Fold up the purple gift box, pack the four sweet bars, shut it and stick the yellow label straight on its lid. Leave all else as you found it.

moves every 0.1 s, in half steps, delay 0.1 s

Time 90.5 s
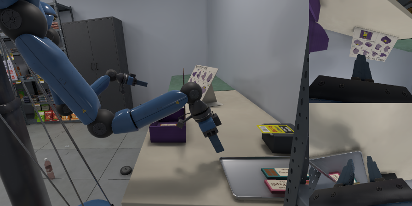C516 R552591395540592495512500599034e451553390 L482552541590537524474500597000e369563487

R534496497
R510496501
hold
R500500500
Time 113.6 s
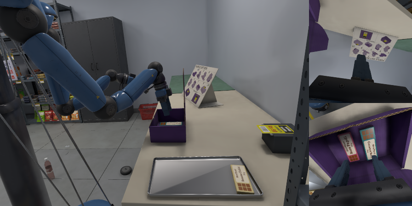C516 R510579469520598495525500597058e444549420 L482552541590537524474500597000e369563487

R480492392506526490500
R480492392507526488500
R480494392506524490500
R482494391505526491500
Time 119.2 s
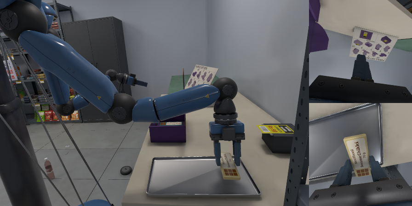C516 R548590371499598480599498483045e469541385 L482552541590537524474500597000e369563487

R401490540500474500500
R409488541498474499500
R422484544498468496500
R439482545498464493500
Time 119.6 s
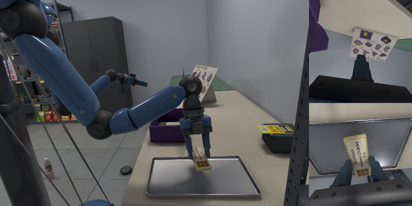C516 R527587379505598479600495502045e449554388 L482552541590537524474500597000e369563487

R453482544498464493500
R463482545498464493500
R467482543498464493500
R467484543499464494500
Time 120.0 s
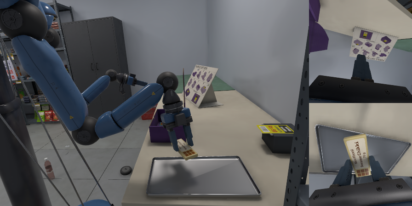C516 R516583390518596481594489533045e435559390 L482552541590537524474500597000e369563487

R467486543498464499500
R467486543498466499500
R468484544498466496500
R470482548498464496500
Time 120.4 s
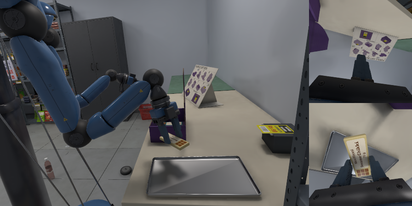C516 R508579400525596485582488557045e427561391 L482552541590537524474500597000e369563487

R474486553498464499500
R477488559498464499500
R483488567499464494500
R493488580499464494500
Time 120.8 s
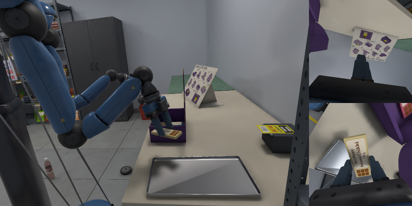C516 R503576412531595491562487577045e422562391 L482552541590537524474500597000e369563487

R503494593499466502500
R512500601496468507500
R517504605495470509500
R519506605495472509500
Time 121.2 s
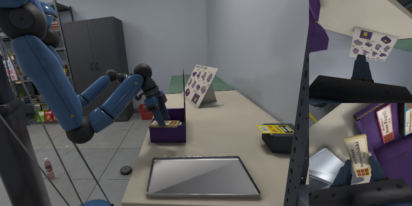C516 R504576433530595497541490591045e426561397 L482552541590537524474500597000e369563487

R518506603494472513500
R517518595494474513500
R517540582494478510500
R515562557496484507500
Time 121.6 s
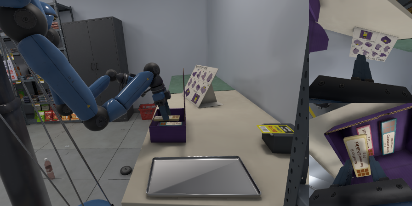C516 R508579454522597497522498597045e437555409 L482552541590538524474500597000e369563487

R514580524
R509580502501498498500
R504558495
R500532497501500498514
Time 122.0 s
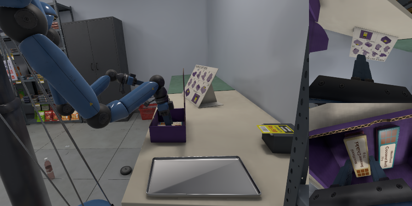C516 R510595460520598497517500599045e439554412 L482552541590538524474500597000e369563487

R498512499500500500513
hold
hold
hold
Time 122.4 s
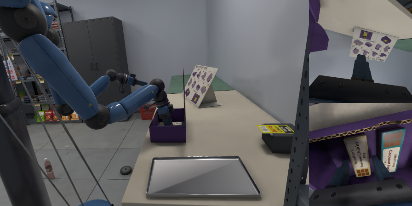C516 R510598460521598497517500599058e438555411 L482552541590537524474500597000e369563487

hold
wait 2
R497476500
R496450499
R494424498
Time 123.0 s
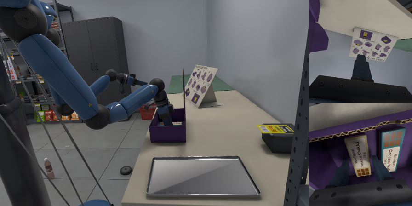C516 R510596460521598497517500599058e438555411 L482552541590537524474500597000e369563487

R491412489500500500476
R486432457500500497500
R483464423498500496500
R481486404499498492500
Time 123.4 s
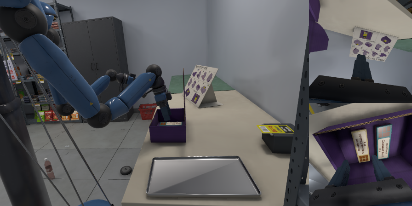C516 R508581458522598497517499599058e439555411 L482552541590537524474500597000e369563487

R481494398502498488500
R479498397498500493500
R479502397494500498500
R481508398495498496500
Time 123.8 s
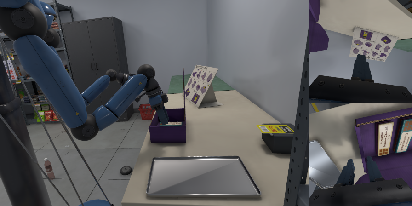C516 R504578437528596499516497599034e428560398 L482552541590537524474500597000e369563487

R484514401498498493500
R492530407496498489500
R497548417496498486500
R500552440496496486500
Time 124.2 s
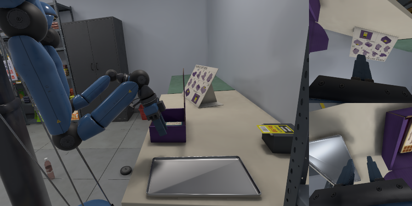C516 R501581413533594497514499599034e416563389 L482552541590537524474500597000e369563487

R504546464496496489500
R504528483
R501510496500500497500
hold
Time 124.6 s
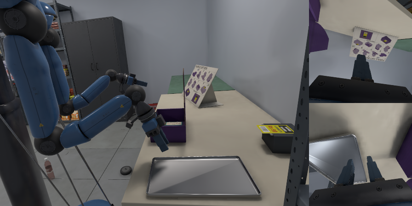C516 R501590404540592496511500599034e405563385 L482552541590537524474500597000e369563487

R500500500
R500502500
R498514499
R498528499499502502500
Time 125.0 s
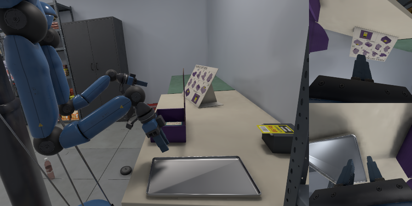C516 R501591404541591496512500599034e405563385 L482552541590537524474500597000e369563487

R497538500
R497542500
R498534499
R500522500
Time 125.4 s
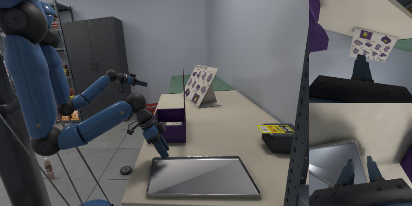C516 R501598404540592495512500599034e403563384 L482552541590538524474500597000e369563487

R500512500
R500504500
hold
R500498500500500500466
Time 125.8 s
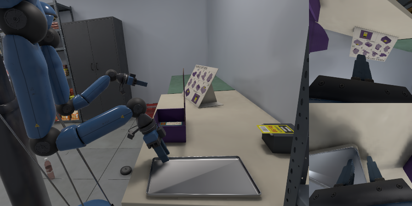C516 R501602404540592495512500599034e402563384 L482552541590537524474500597000e369563487

hold
hold
hold
hold
R500500500
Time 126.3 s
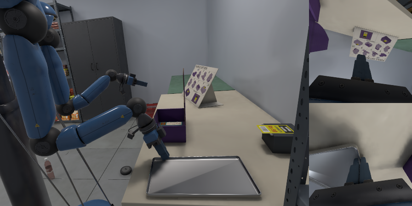C516 R501602404540592495512500599003e402563384 L482552541590537524474500597000e369563487

hold
hold
R517500498
R535500495
R553500492
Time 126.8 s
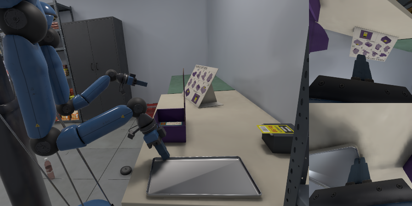C516 R501602404540592495512500599003e403563385 L482552541590537524474500597000e369563487

R566500490
R570500488
R569500490
R569500490
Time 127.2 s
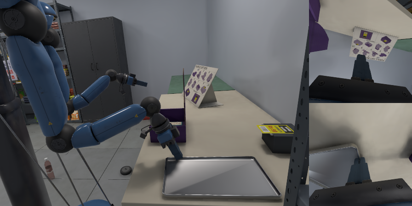C516 R516602402540592495512500599003e416563388 L482552541590537524474500597000e369563487

R569500490
R569500490
R570498491
R571498489
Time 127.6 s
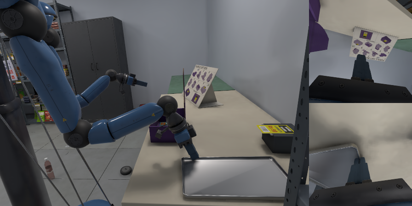C516 R531602399540592495512500599003e430561390 L482552541590537524474500597000e369563487

R570498488
R569498490
R569498490
R569498490
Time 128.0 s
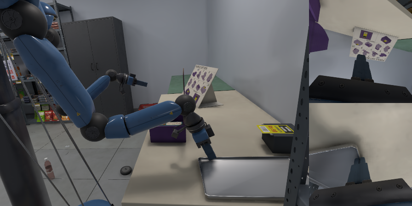C516 R546602397540592495512500599003e444556390 L482552541590537524474500597000e369563487

R567498491
R556498492
R541498495500500497532
R521498497
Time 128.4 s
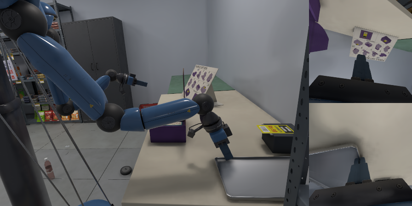C516 R560602395539592495512500599003e458549391 L482552541590537524474500597000e369563487

hold
hold
hold
R500500500
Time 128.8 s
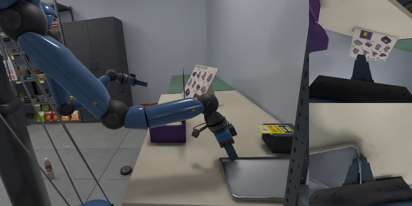C516 R563601395540591495513500599018e460547391 L482552541590537524474500597000e369563487

hold
hold
hold
hold
R499474502
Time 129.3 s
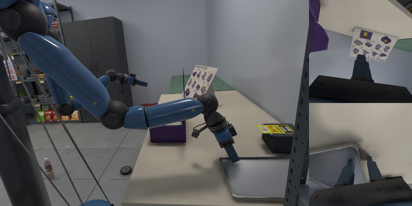C516 R563601395540591495513500599035e460547391 L482552541590537524474500597000e369563487

R492448504500498500506
R464438509500494500500
R432440513498490499500
R413444516497488497500
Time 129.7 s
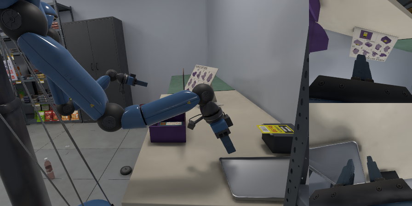C516 R558591396541591496509500600035e457549391 L482552541590538524474500597000e369563487

R407448521498488499500
R405452523498486499500
R407454521497486500500
R405454520497486500500
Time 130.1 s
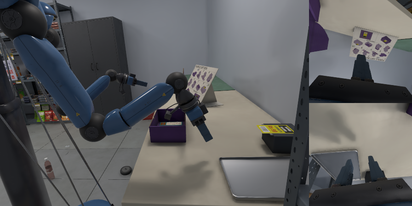C516 R538579400543590499499502600041e442557391 L482552541590537524474500597000e369563487

R410454521497486497500
R425462524497478497500
R445472525495468496500
R465482523494464495500
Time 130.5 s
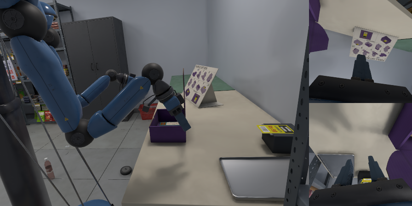C516 R520570405545589503485504599041e429561390 L482552541590537524474500597000e369563487

R478488523494464495500
R486492523495464496500
R489492522495464496500
R489492522494466495500
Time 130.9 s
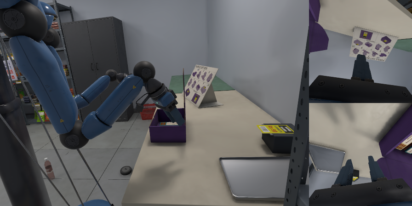C516 R515567410547588512459509591041e424562389 L482552541590537524474500597000e369563487

R489492522495466493500
R490494521495464493500
R492494519495464493500
R492494519494464495500
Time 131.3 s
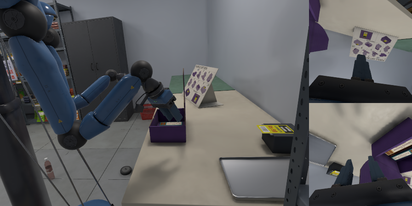C516 R513566415546586521437516576041e423562389 L482552541590537524474500597000e369563487

R490494521495464496500
R490492521497464495500
R489492519495466493500
R489494519494466495500
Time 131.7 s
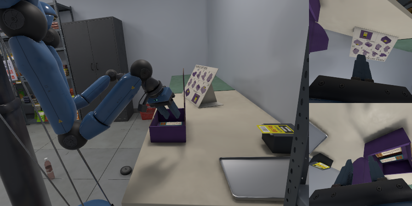C516 R511564419543585530419521555041e423562389 L482552541590537524474500597000e369563487

R489494522494464495500
R490494521495464493500
R489494519497464495500
R489494519495464496500
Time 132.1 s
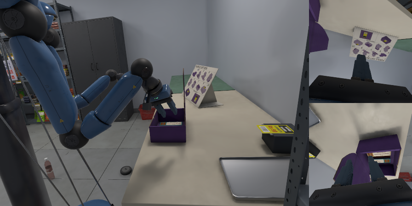C516 R509563424539585536410527534041e424562389 L482552541590537524474500597000e369563487

R489494519494466495500
R489494519495466493500
R489494519495464493500
R489494519494464495500
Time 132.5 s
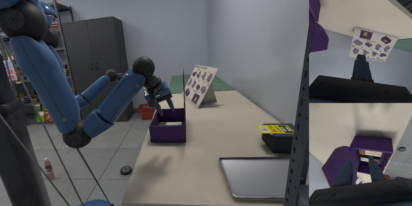C516 R506562428531585543405532504041e427561390 L482552541590537524474500597000e369563487

R489494517495466496500
R491496514497472495500
R494498510497478497500
R495498506498488499500
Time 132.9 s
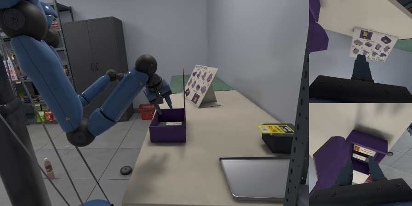C516 R505561432524585546408535482041e429561391 L482552541590537524474500597000e369563487

R499498502
hold
hold
R500498500 L500498500
R500492500e500492500 L500492500e500492500
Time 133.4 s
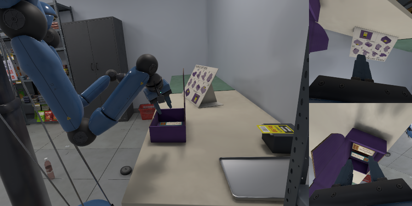C516 R504561432522586547409536477041e430560391 L482552541590537524474500597000e369563487

R500480500e500480500 L500480500e500480500
R498468499e498468499 L500468500e500468500
R498456499e502460501 L498456499e502462501
R500448500e507458501 L498446499e503458503
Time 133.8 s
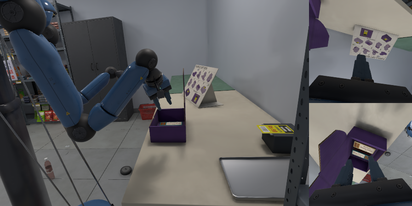C516 R504555432522586547409536477041e431556391 L482547541590537524474500597000e369559487

R500452500e504458501 L500452500e503458503
R500456500e502458501 L500456500e502460501
R500458500e500460500 L500458500e500460500
R500458500e500460500 L500458500e500460500
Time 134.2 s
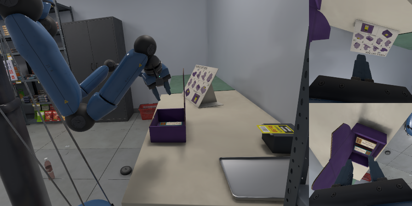C516 R504545432522586547409536477041e432547391 L482536541590537524474500597000e370550487

R498460499e498460499 L500460500e500460500
R500462500e497460500 L500462500e500460500
R500460500e498460499 L500460500e500460500
R500460500e500460500 L500460500e498460499
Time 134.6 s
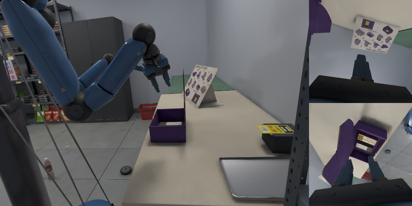C516 R504536432522586547409536477041e432538391 L482527541590538524474500597000e370541487

R500460500e498460499 L500460500e498460499
R500462500e497460500 L500462500e498460499
R499468502e493462499 L498468499e497460497
R500480500e491470498 L497480500e495468496
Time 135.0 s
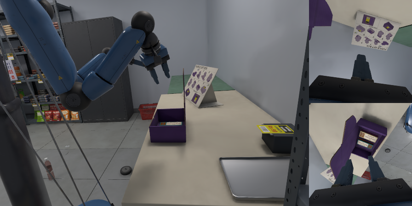C516 R504527432522586547409536477041e431529391 L482518541590537524474500597000e370532487

hold
R498498499 L500498500
hold
hold
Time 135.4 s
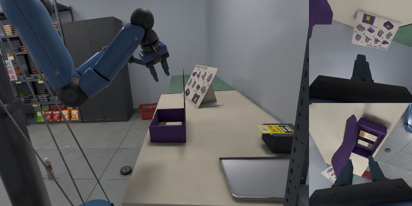C516 R504526432522586547409536477041e430525391 L482517541590538524474500597000e369528487

hold
B501501498
B505506489
B511513475
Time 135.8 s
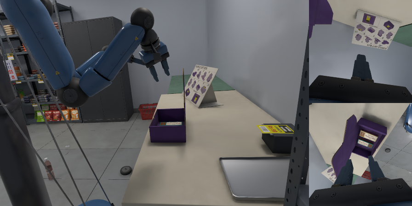C516 R504526432522586547409536478041e430526391 L483517541590537523475500597000e369528487

B518521460
B524528447
B529533438
B531535433
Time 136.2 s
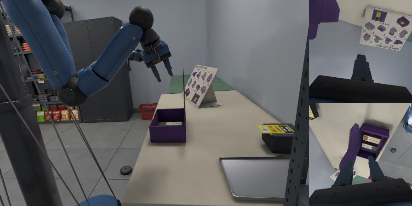C516 R507526426528585543407536490041e429525395 L501517537592537511488500599000e380528497

B532535431
B530534433
B527531439
B522525450
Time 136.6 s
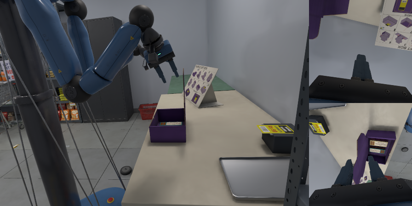C516 R512526418536586536407536509041e429525403 L529517528592538492509500600000e401528513

B517518463
B510511478
hold
hold
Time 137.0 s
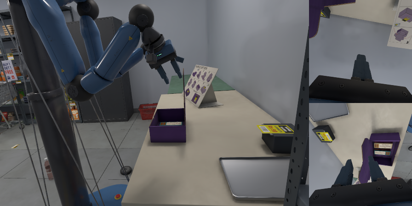C516 R514526413540586533408535518041e429525407 L541517521591538483518500598000e415528519

hold
hold
hold
hold
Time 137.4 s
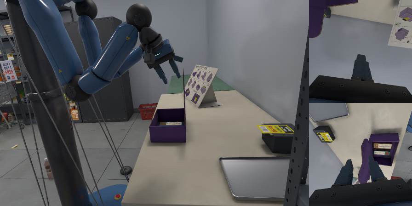C516 R513526412540586533408536518041e429525407 L540516520591537483518500598000e415528519

hold
R500500500
hold
hold
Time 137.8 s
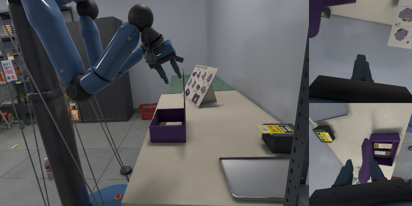C516 R514526413540586533408536518041e429525407 L540517521591538483518500598000e415528519

L499498473500500494500
L501500447497500487500
L502500420497500481500
L501498399496498476500
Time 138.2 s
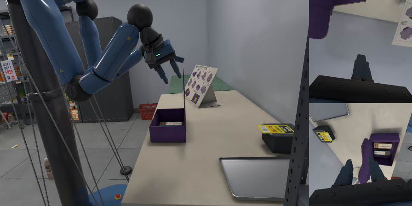C516 R513526413540586533408536518041e429525407 L540517515593533483518500598000e412528519

L499496390494498474500
L499496392494500474500
L499502407496502476500
L500508421497502481500
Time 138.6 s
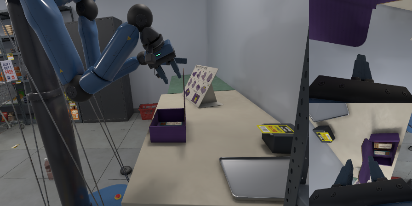C516 R513526412540586533408536518041e429525407 L541516489598512483517500599000e408528520

L500516438498500485500
L498524467498500491500
L492526492499502498500
L476518504
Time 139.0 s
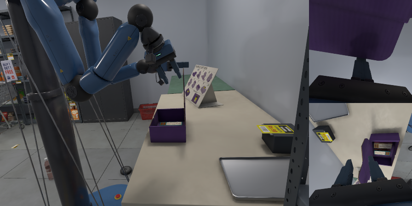C516 R514526413540586533408536518041e429525407 L541520479599503483517500599000e410528520

L463510509
L454516511
L454524511
L454532511
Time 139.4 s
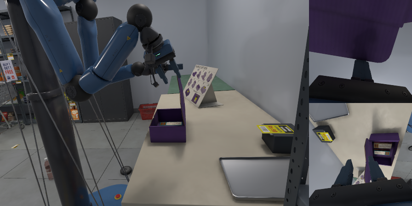C516 R513526413540586533408536518041e429525407 L532522480598502482518500598000e403527524

L454542511
L460550510
L471552509
L480546507
